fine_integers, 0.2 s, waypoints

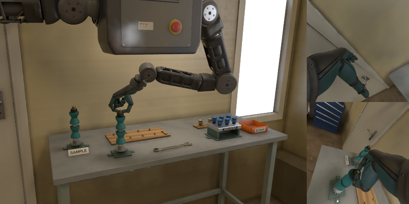R 204 45 192, 4 7 -100, 52 85 8, 5, tips 18 33 106, 18 61 108, 6 44 63, -10 43 56. L 456 444 598, 0 0 -100, -100 0 0, 96, tips 15 12 123, 21 -106 124, 4 -106 125, -13 -107 122. Base. Camera -863 361 509, 89 -40 -23, -41 -91 1
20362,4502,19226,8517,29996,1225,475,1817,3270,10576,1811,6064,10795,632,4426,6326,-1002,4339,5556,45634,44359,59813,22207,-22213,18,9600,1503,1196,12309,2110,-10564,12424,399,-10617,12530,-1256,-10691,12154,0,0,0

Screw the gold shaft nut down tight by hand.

20291,4494,19125,15505,26758,1070,0,1782,4028,10192,1941,5056,10275,634,4434,6325,-1001,4348,5559,45619,44383,59825,22219,-22213,-2,9600,1503,1196,12309,2110,-10564,12424,399,-10617,12530,-1256,-10692,12154,-1,10,1
